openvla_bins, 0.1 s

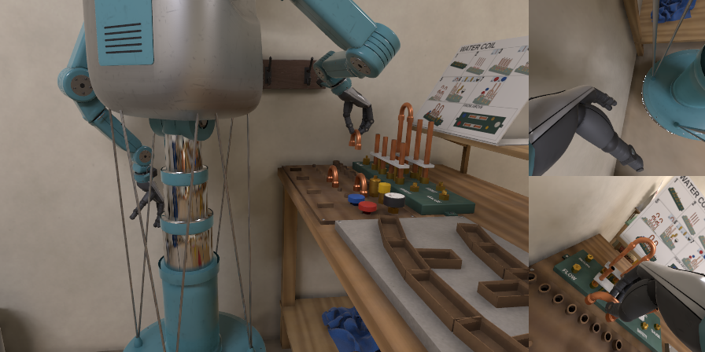R 293 -147 1183, 0 97 26, 99 -2 11, 11, tips 16 35 124, 21 60 125, 4 61 125. L -397 149 1243, -28 94 -22, -44 -32 -84, 96, tips 15 12 123, 21 -106 124, 4 -106 125. Base. Camera 1078, 0 -97 -25

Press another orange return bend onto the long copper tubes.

141 120 118 128 128 128 0 128 128 128 128 128 128 128 128 128 128 128 128 128 128 128 255 128 128 128 128 128 128 128 128 128 128 128 128
